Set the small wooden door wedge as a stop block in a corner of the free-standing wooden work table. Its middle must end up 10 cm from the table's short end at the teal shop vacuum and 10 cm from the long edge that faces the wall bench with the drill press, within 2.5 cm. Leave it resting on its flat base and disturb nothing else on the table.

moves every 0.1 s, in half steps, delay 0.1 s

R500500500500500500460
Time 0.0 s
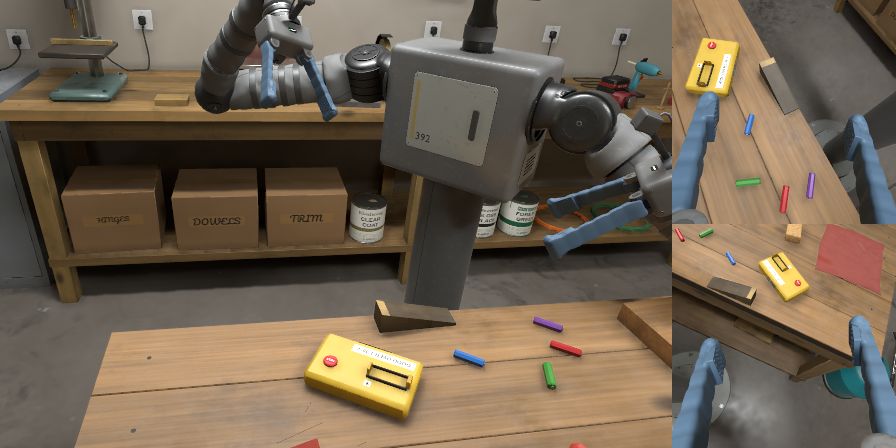C530 R489567461526568432426469441124e434584547 L583588406429565528540504592124e676610414

R502504496500498500460
R508512490502496500460
R519526479504488500500
R529542465506482498460
R540556449508472498472
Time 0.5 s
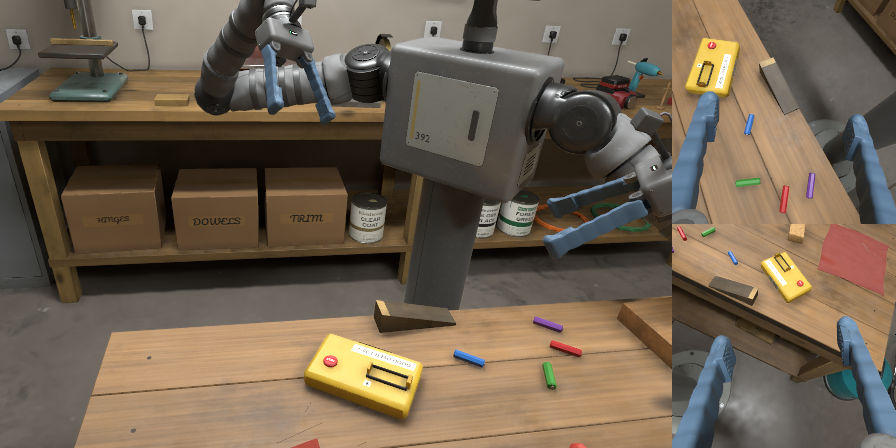C530 R491569460528569433427470438089e434585545 L583588406429565528540504591124e676610414

R548568435510464498500
R552572428512460498500
R554574426512458498500
R552570426512458498500e525528411
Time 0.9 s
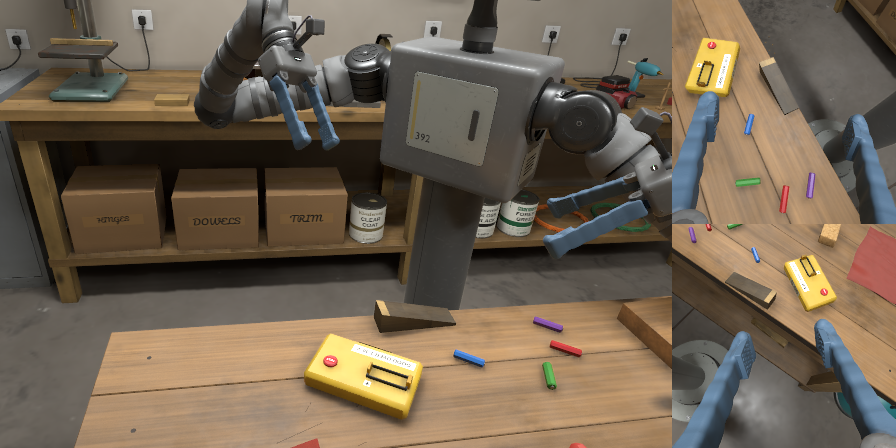C530 R498579450541572444440475424061e436590534 L583588406429565528540504591124e676610414

R550570427512458498500e529524409
R550568429514458498500
R550568431514458498500
R550568431512458498500
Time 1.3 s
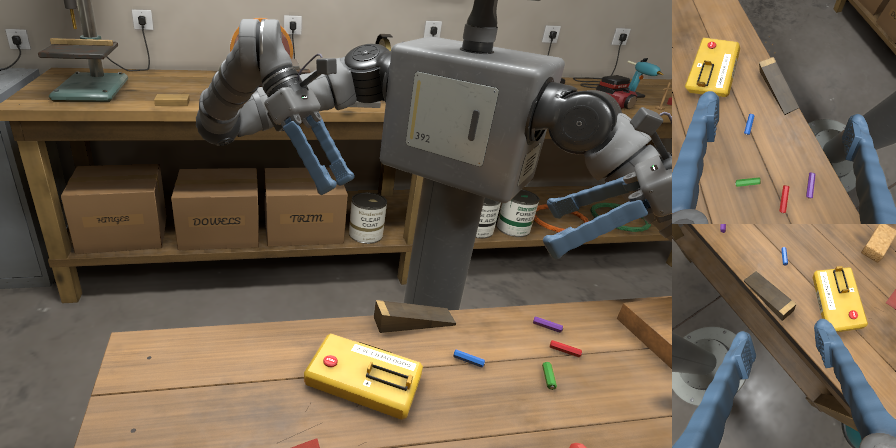C530 R507592437554575462462482409061e440594519 L583588406429565528540504591124e676610414

R548572433512458498500
R550576437512458498500
R552580443512458498500
R553584452512460498500
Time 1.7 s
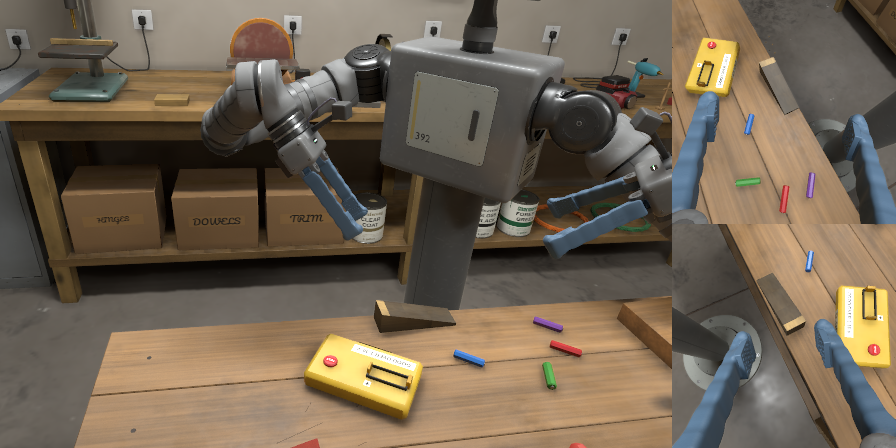C530 R515604425562577484486490401061e447594503 L583588406429565528540504591124e676610414

R551586461510464498500e554508428
R545580473508468498500
R536570485506474498500
R526554495504482500500
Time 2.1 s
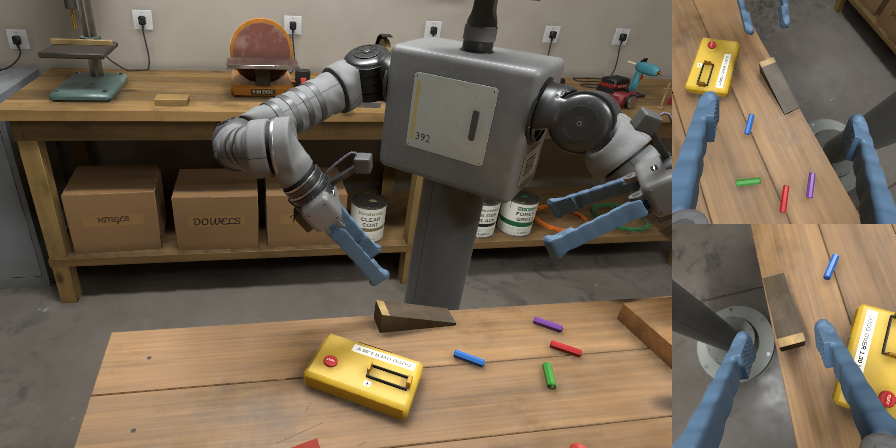C530 R524618418565576504509498400061e456594490 L583588406429565528540504591124e676610414

R518538501504488500500
R510522500
hold
hold
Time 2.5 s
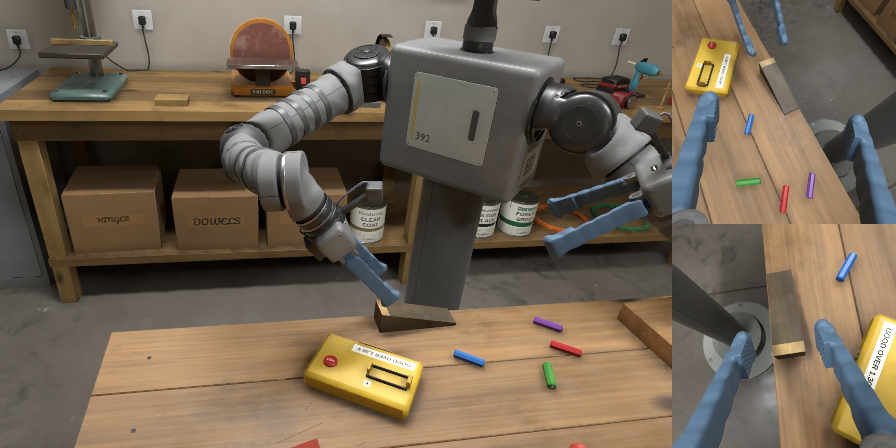C530 R528626417564576512519500402061e460595486 L583588406429565528540504591124e676610414

hold
R504510502
R510522502
R522546505
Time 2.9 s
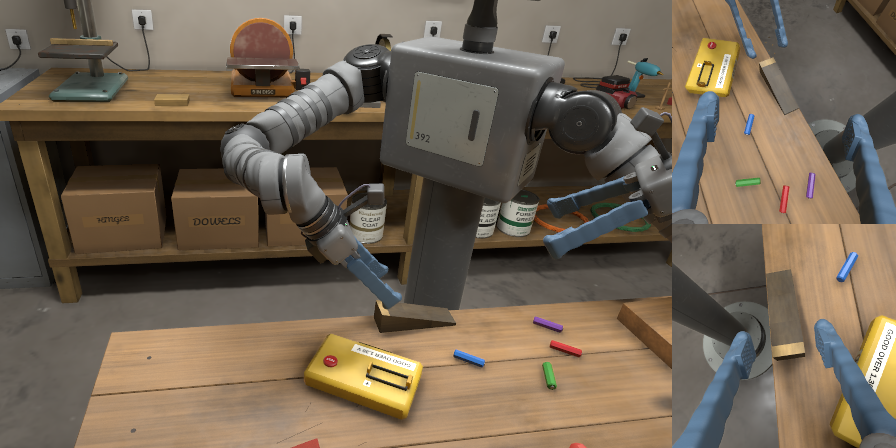C530 R529627417564576512519500402061e460596486 L583588406429565528540504592124e676610414

R530562507
R534572507
R532566507
R524550505e516536504
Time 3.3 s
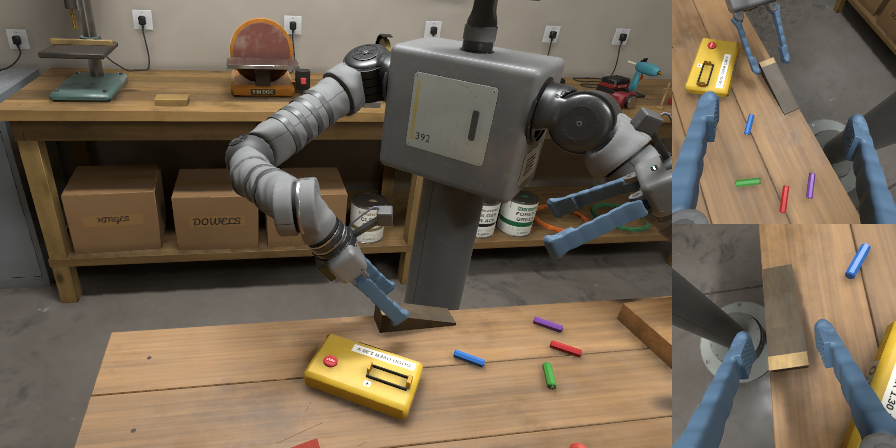C530 R533638418564576512519500402061e462601487 L583588406429565528540504591124e676610414

R516534502
hold
hold
R502502500
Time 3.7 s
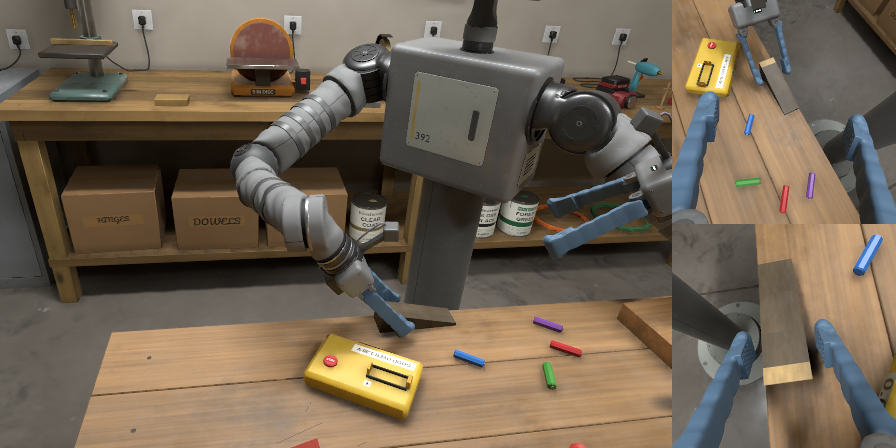C530 R536643419564576512519500402061e464606488 L583588406429565528540504591124e676610414

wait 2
R500500500500498500460
R500500500500498500460
R500500500500500500460
hold
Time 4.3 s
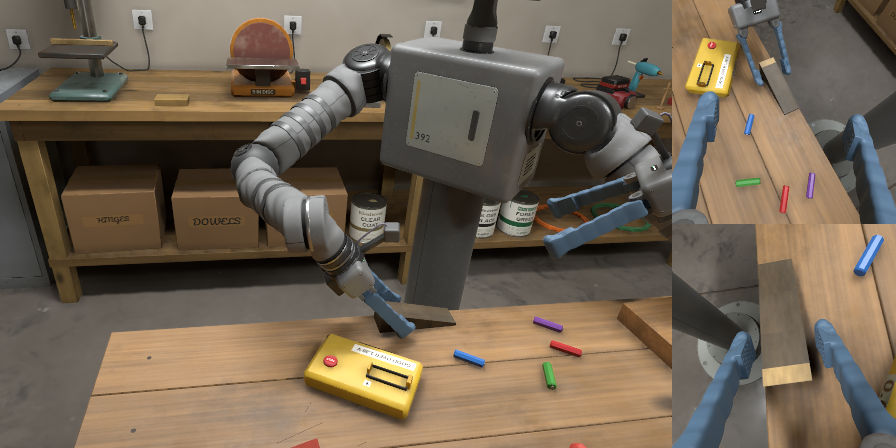C530 R536643419564576513519500402061e464606488 L583588406429565528540504591124e676610414

hold
R500500500500500500460
R500500500500500500490
R500500500500500500490
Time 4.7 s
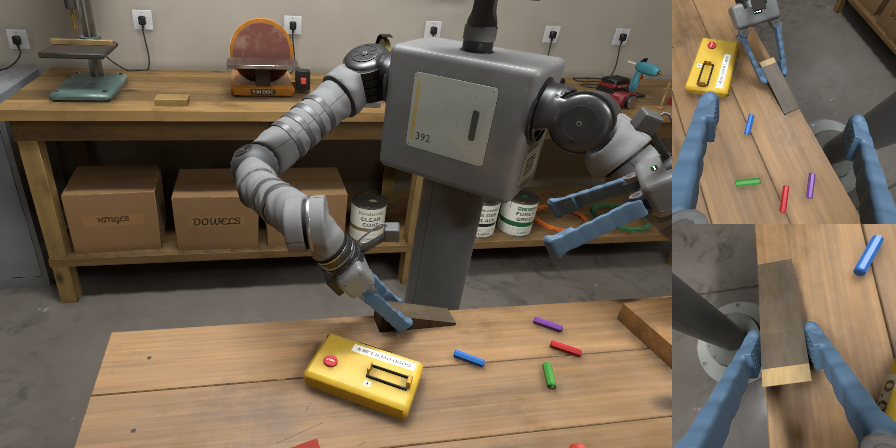C530 R536643419564576512519500402038e464606488 L583588406429565528540504591124e676610414

R500498500500500500490
R500490500
R498478500
R496456498
R492438498
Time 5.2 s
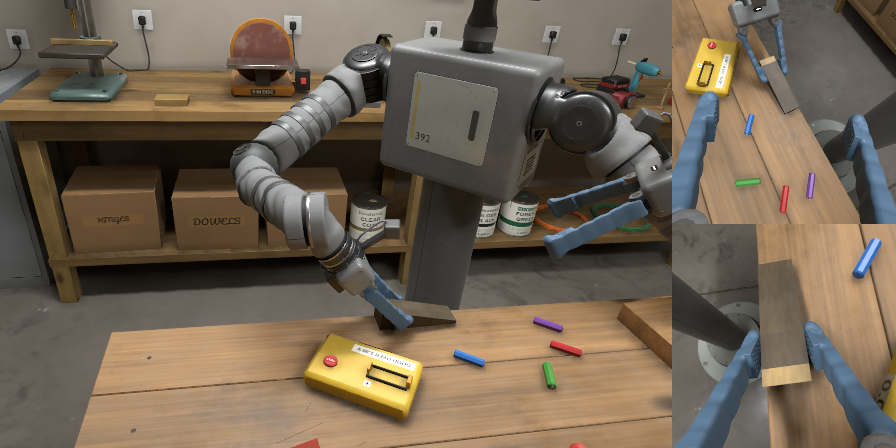C530 R536641419564576512519500402038e464606488 L583588406429565528540504591124e676610414

R484426494
R478426491
R476442491
R480462491
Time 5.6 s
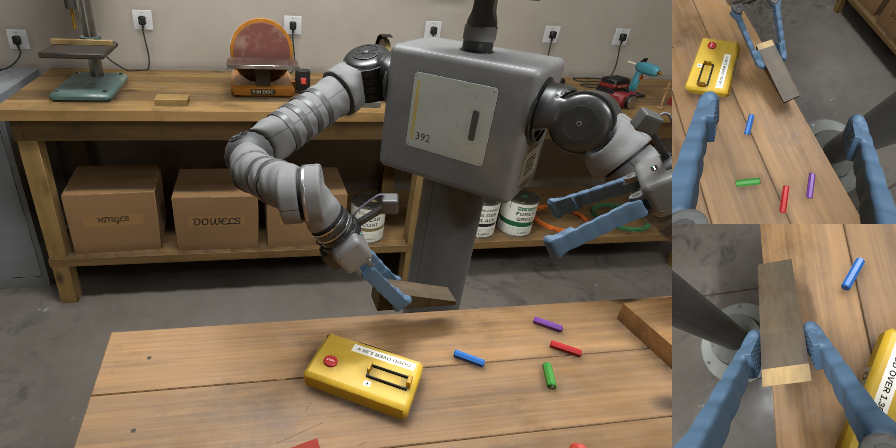C530 R534629418564576512519500402038e462599486 L583588406429565528540504591124e676610414

R488482496500500500500
hold
hold
hold
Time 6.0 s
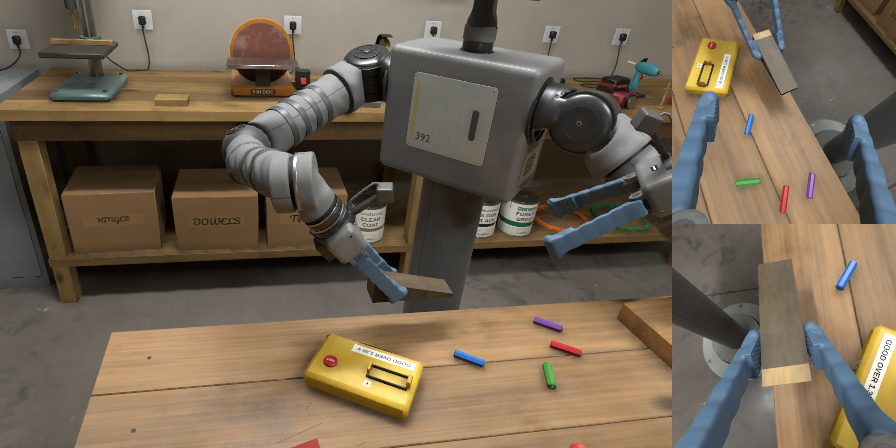C530 R532626417564576512519500402038e461595485 L583588406429565528540504591124e676610414

R490498498500502500500
R476494493500506500500e494504508
R452490487500516500500
R435488480500526500500
R419488476500536500500
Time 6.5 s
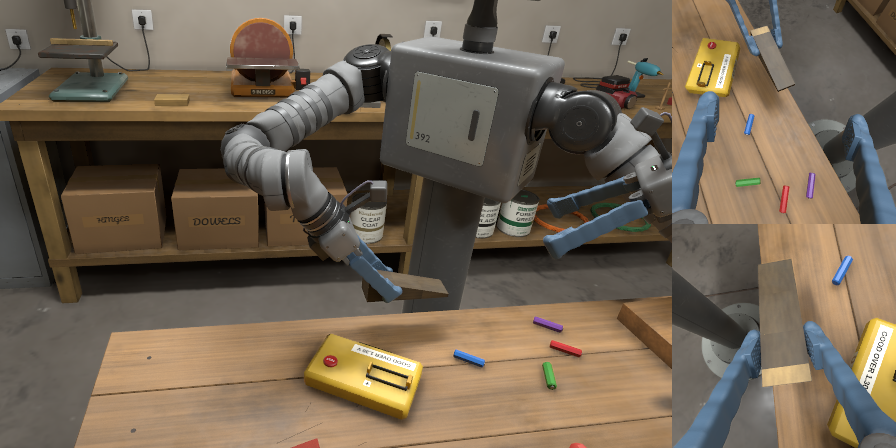C530 R528625416564576510515500401038e460596486 L583588406429565528540504592124e676610414

R413486473500540500500
R415488473500544500500
R419488474500546500500
R423490474498546500500
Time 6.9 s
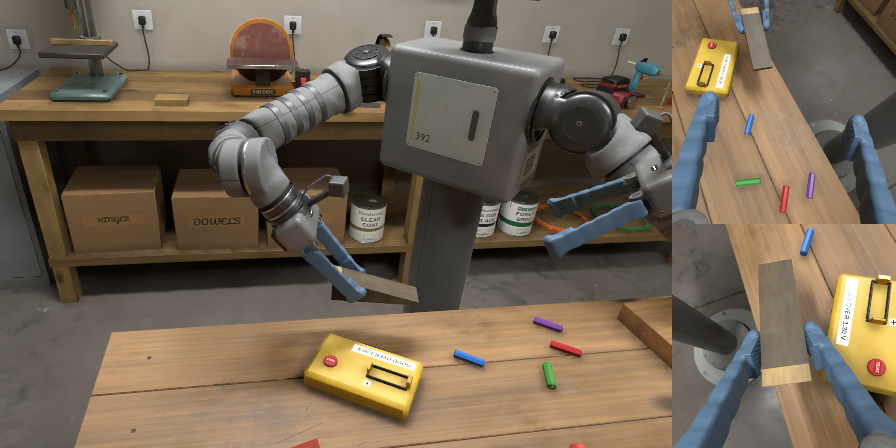C530 R514623412565576495493500400038e454596493 L583588406429565528540504592124e676611414

R425492476498546500500
R427494476500546500500
R429494478500546500500e487520536
R429496478500546500500
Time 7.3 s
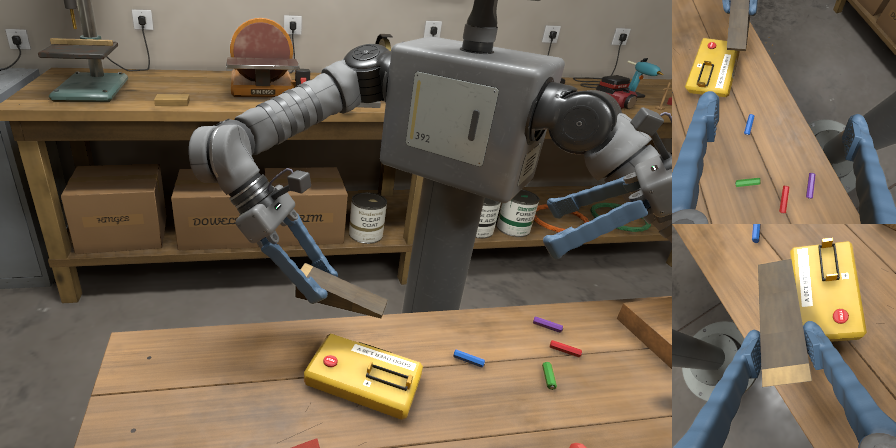C530 R501621407561576477466500406038e450598501 L583588406429564528540504592124e676611414

R431496478500546500500
R431496480500546500500
R431496478500546500500
R431498480500546500500
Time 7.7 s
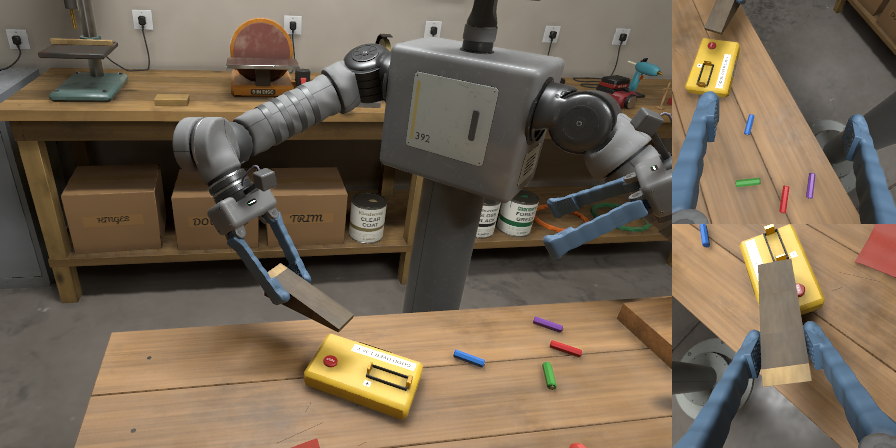C530 R489621404553576462442500419038e448601506 L583588406429565528540504592124e676611414

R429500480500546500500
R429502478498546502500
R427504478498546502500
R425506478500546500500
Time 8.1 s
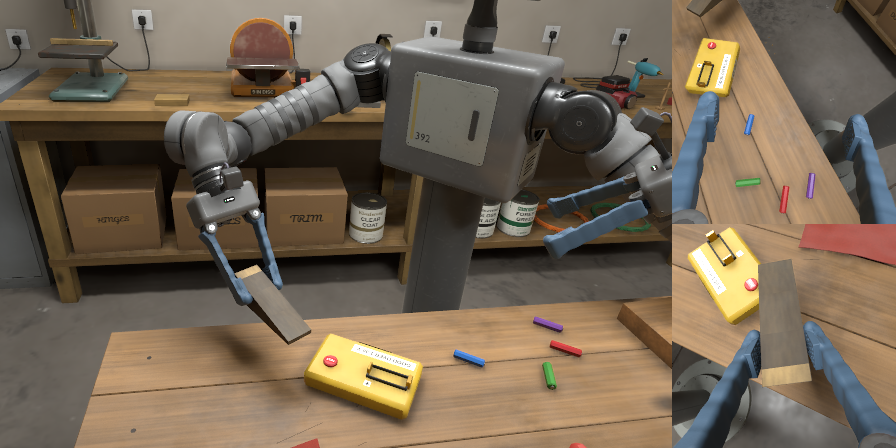C530 R476620400541576449422500438038e447603511 L583588406429565528540504592124e676611414

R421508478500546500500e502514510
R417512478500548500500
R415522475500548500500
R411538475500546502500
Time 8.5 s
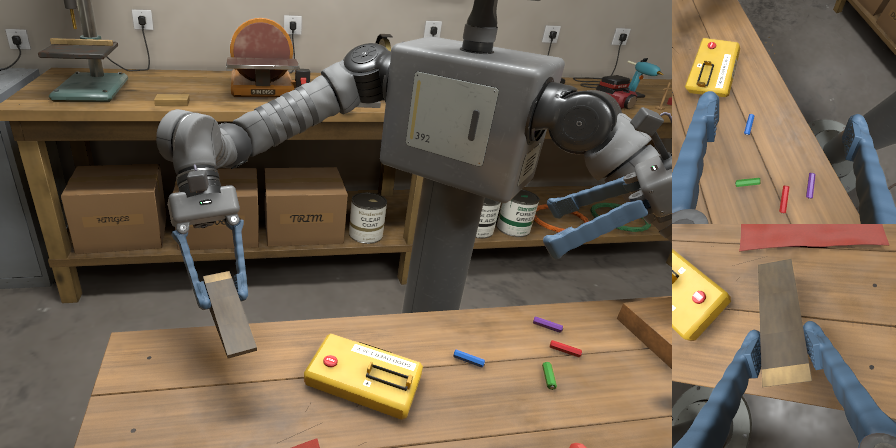C530 R463622396525576440408500461038e447605512 L583588406429565528540504592124e676610414

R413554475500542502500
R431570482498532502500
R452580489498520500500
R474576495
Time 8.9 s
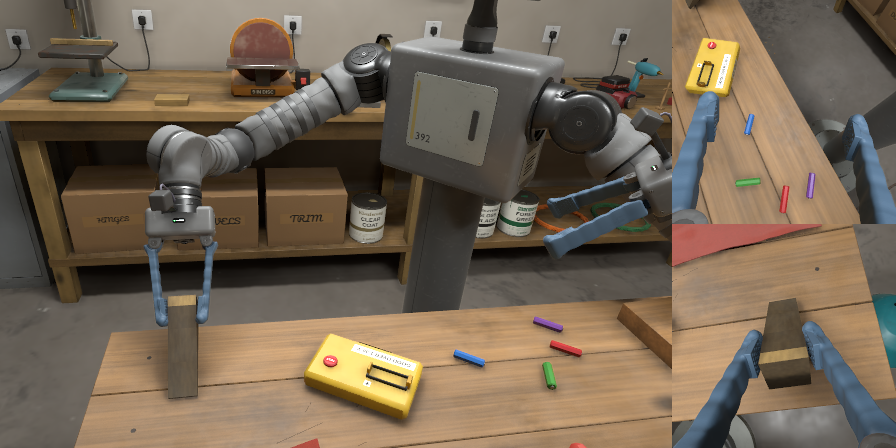C530 R448630392509576436401500485038e448608513 L583588406429565528540504592124e676610414

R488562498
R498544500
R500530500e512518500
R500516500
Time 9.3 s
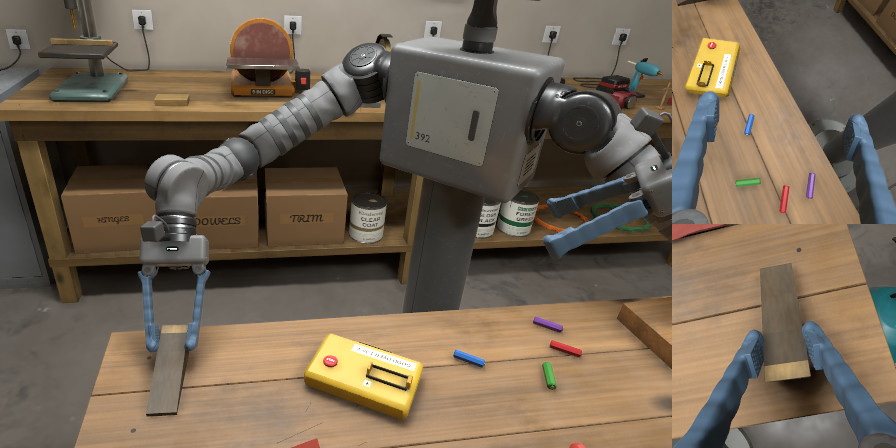C530 R445641391507575435401500489038e451613514 L583588406429565528540504592124e676610414

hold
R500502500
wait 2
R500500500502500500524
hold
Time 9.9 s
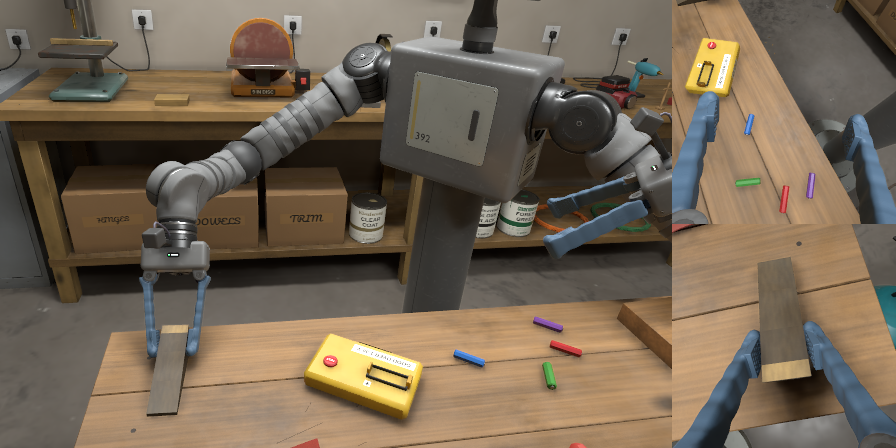C530 R445643391507575435401500489038e452615514 L583588406429565528540504591124e676610414

hold
hold
hold
hold
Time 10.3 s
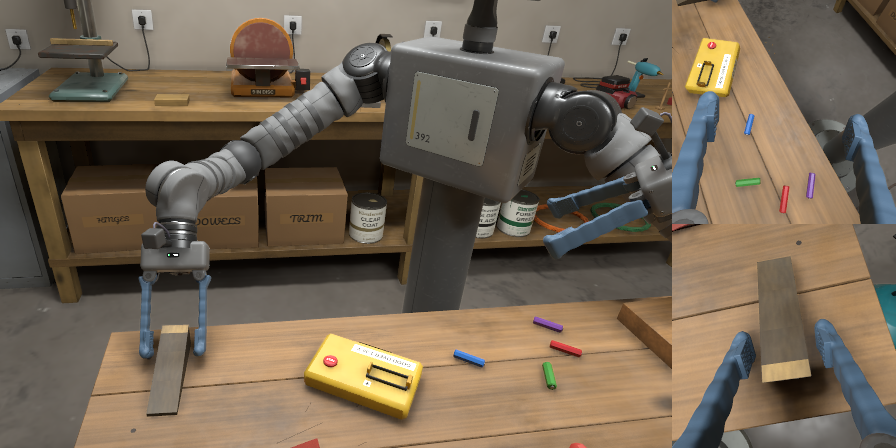C530 R445643391507576435401500489062e452615514 L583588406429565528540504591124e676610414

R500496502
R500486504
R500466510
R499442518
R497418530
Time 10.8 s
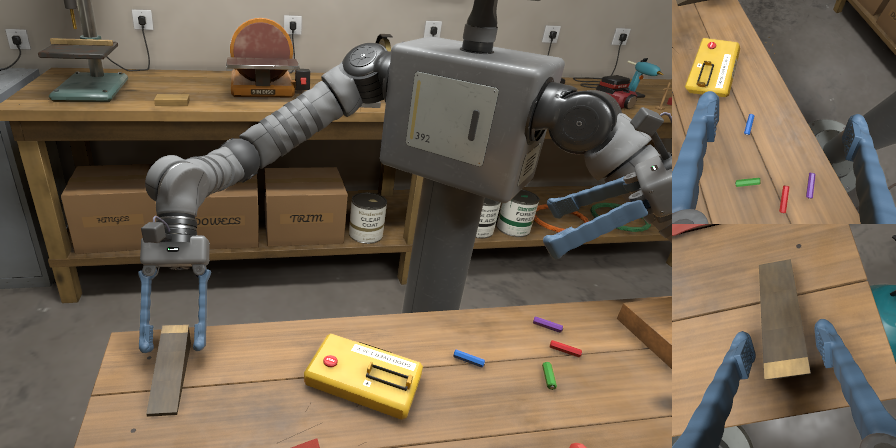C530 R445640392507576435401500489062e451614514 L583588406429565528540504591124e676610414

R495398544
R494396552500500500500
R494402552
R497424544e477470525
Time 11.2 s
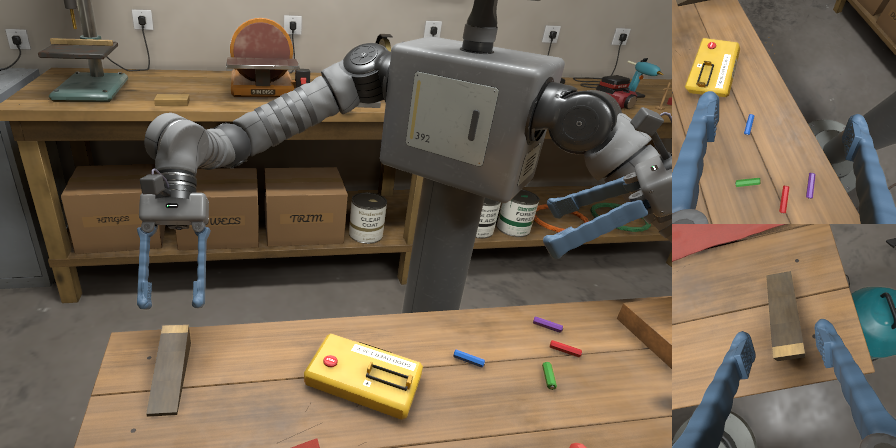C530 R444624400506576435401499490062e445607518 L583588406429565528540504591124e676610414

R497446532
R499470520
R500484510
hold
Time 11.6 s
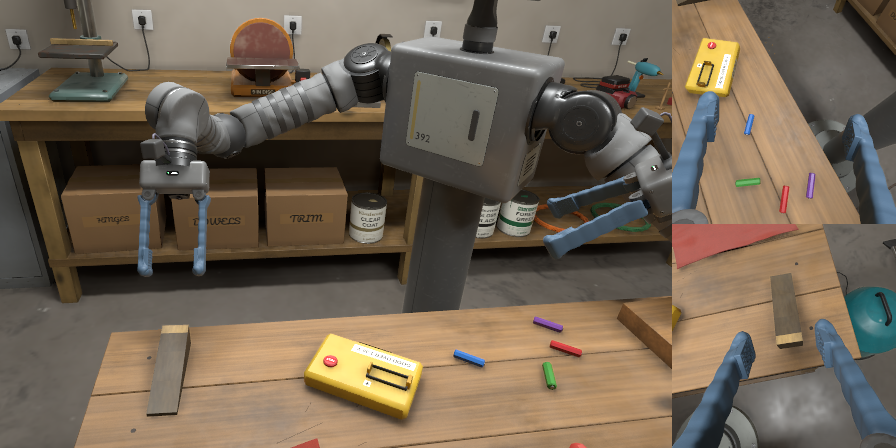C530 R444615405507576435401500490062e442602522 L583588406429565528540504592124e676611414

hold
hold
hold
hold
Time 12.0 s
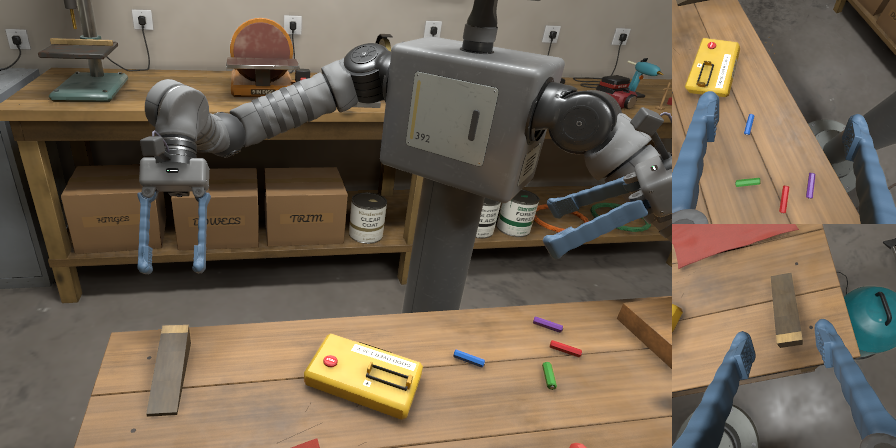C530 R444614405507576435401500489062e442602522 L583588406429565528540504591124e676610414

hold
hold
hold
hold
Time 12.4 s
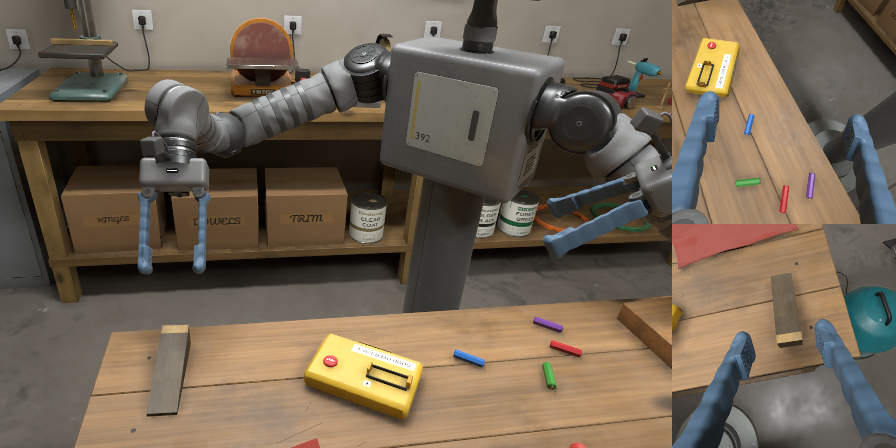C530 R444614405507576435401500489062e442602522 L583588406429565528540504591124e676610414

done
